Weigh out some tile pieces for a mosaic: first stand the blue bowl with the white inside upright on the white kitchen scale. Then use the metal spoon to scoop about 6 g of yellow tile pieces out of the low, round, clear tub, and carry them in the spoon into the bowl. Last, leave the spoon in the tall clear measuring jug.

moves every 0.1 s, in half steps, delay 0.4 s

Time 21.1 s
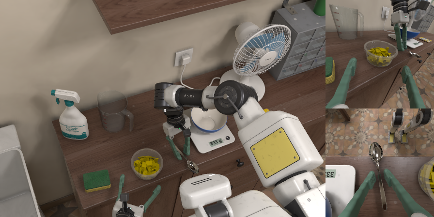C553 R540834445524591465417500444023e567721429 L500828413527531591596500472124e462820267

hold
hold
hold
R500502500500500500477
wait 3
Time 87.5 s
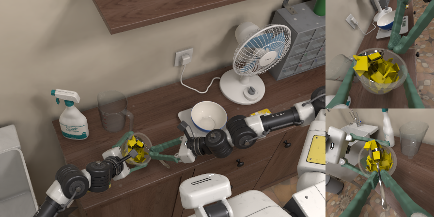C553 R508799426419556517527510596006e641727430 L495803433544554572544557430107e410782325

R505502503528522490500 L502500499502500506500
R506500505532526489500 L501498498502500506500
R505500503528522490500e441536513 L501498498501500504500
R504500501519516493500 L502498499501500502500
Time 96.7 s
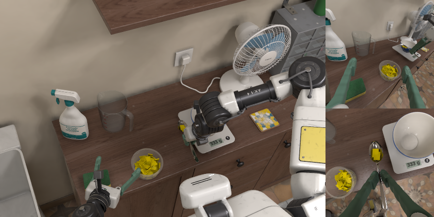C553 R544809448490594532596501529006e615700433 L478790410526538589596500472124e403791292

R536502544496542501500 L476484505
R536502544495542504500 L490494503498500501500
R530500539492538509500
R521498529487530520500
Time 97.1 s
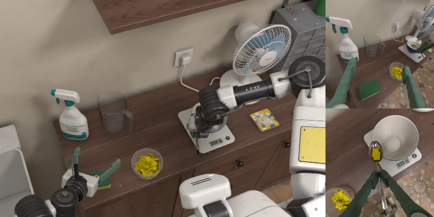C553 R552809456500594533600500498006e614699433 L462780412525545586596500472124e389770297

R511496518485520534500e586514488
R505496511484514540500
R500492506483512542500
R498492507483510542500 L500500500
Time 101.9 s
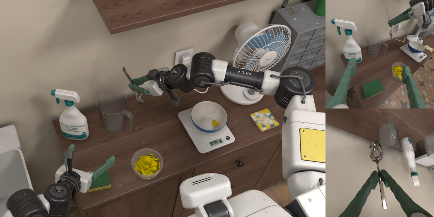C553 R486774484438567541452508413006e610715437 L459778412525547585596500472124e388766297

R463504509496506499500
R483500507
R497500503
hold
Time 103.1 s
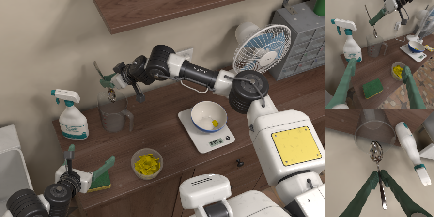C553 R462778489444572540442500418006e575715432 L459778412525547585596500472124e388766297

R498562499
R500558500
R502558499
R500548500
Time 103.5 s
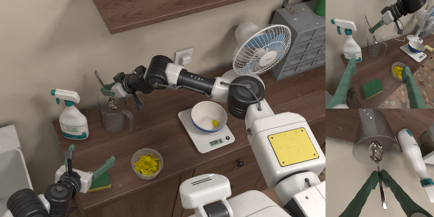C553 R462791489444573540442500419006e574722432 L459778412525547585596500472124e388766298

R500542500
R500534500
R500530500
R500522500
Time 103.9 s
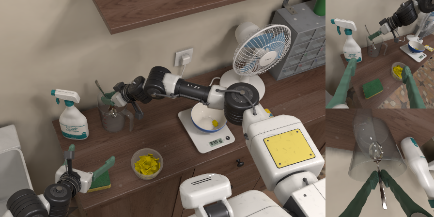C553 R461804488445573540442500419006e573729431 L459778412525547585596500472124e388766297

R500514500500500500513
hold
hold
hold
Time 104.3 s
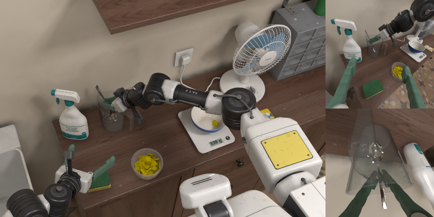C553 R461811489444573540442500419006e572735431 L459778412525547585596500472124e388766297

hold
hold
R503496497
R507490494
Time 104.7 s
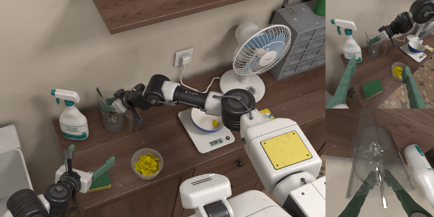C553 R461813489444573540442500419019e572736431 L459778412525547585596500472124e388766297

R514480490
R521470486e527472513
R525454485
R525440485
R522434483499498498500
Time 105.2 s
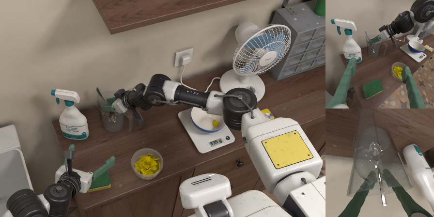C553 R462811488444573540442500419019e573735431 L459778412525547585596500472124e388766297

R524436476498498494504
R532456453494496487500e518452503
R542482430492490479505e511454501
R548502415490488474500e504464499
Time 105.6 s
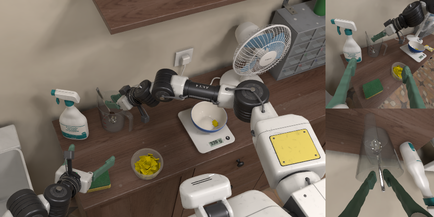C553 R468800484444573540442500419019e581729434 L459778412525547585596500472124e388766297

R551512410490486474500e499472498
R549516409491486476500e504480499
R549520409494486479500e504482499
R549522409495484483500
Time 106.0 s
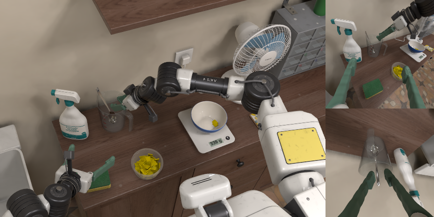C553 R475792472451580535446503416026e586719435 L459778412525547585596500472124e388766297

R549526409496484485500
R549528409496484487500
R547530409497482488500e513500502
R547534409497482488500
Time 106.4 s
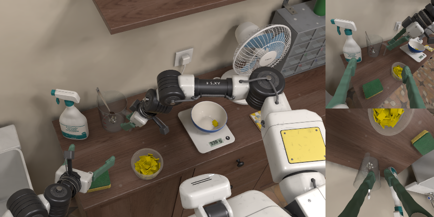C553 R486795453461588527456507411026e587714435 L459778412525547585596500472124e388766298

R546534414497482490500
R543534419495484491500
R538530429496486493500e498510501
R527522449496490495500e496502499 Le499496502
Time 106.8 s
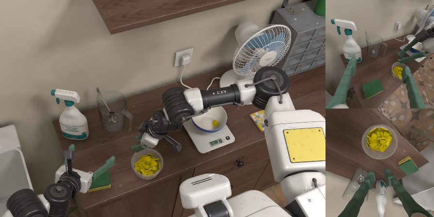C553 R496801433465592521468509406026e591714436 L459778412525547585596500472124e388766297

R516512468499494496500
R506504486
hold
hold
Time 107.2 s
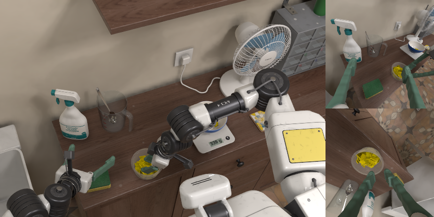C553 R505808417469594515479509403026e592717436 L459779412525547585596500472124e388766298

hold
hold
R498506501
R496514501
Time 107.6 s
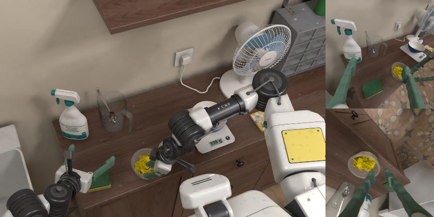C553 R506809414469594515481509402026e591717436 L459778412525547585596500472124e388766297

R493524504
R490534507498500499496
R485542506
R485546506500500500495
R485544506
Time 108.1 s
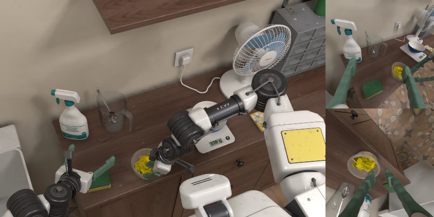C553 R506810414469594515481509402026e591718436 L459778412525547585596500472124e388766297

R489540505
R491528505
R495516504
hold
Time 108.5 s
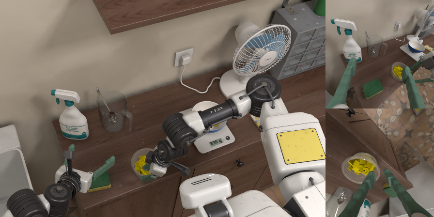C553 R503819416470594514481508402026e588725436 L459778412525547585596500472124e388766297

R500502500
R499500498500500500486
hold
hold
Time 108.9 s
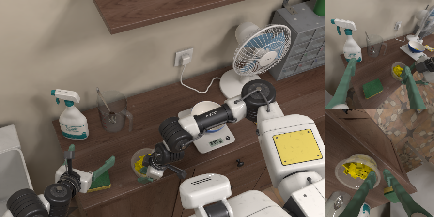C553 R501825417470594514481508402021e587729435 L459778412525547585596500472124e388766297

R500500500
hold
R500500500500498500496
hold
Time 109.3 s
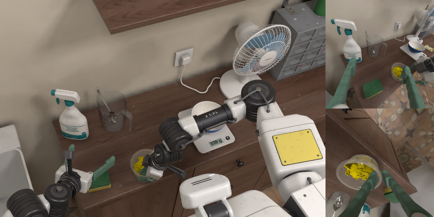C553 R501825417470594514481508402011e587730435 L459778412525547585596500472124e388766297

hold
R500492500e502488501
R501484502e502482501
R503468503e507476502
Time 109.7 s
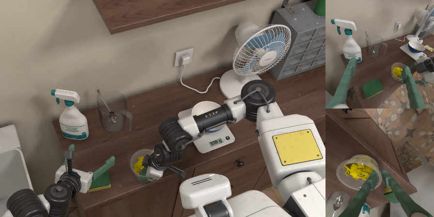C553 R501826417470594514481509402010e587730435 L459778412525547585596500472124e388766297

R507458508499500502504e518470503
R517462530e537478506
R531474556500498500500e557486509
R537486570500496500500e562490507
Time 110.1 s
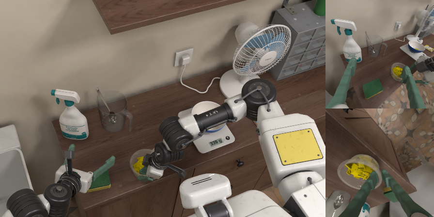C553 R501824417470594514482509402010e587728435 L459778412525547585596500472124e388766297

R539494576502496499500
R533498580502496499500
R528498582500496500500
R522500583500496500500
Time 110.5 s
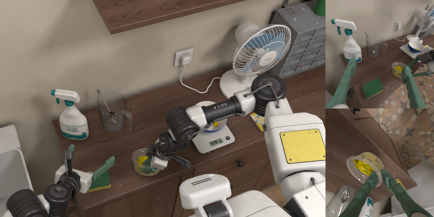C553 R505816423469594513482507402010e595723437 L459778412525547585596500472124e388766297

R518500584502496499504e523496500
R511498582502496499500e508492500
R505498584502496499500e500498500
R501502583502496499500e485498500
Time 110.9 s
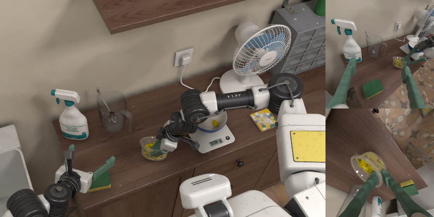C553 R512815440468594512486507401008e606723437 L459778412525547585596500472124e388766297

R497504582502496499500e475496499
R489504584502496501500
R486508581502496499500
R486516573502496499500
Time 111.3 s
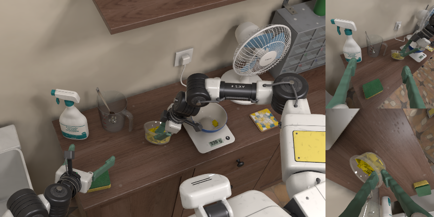C553 R515816458468594510490507401008e609722437 L459778412525547585596500472124e388766298

R487524562
R492532538
R498534513502500499500
R501528502
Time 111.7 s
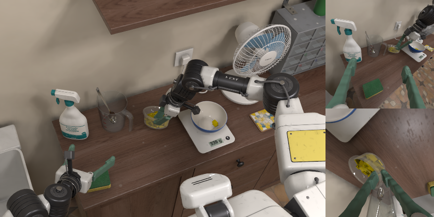C553 R513817476468594509493507400007e601723437 L459778412525547585596500472124e388766297

R502520499500500500513
R500510500
hold
hold
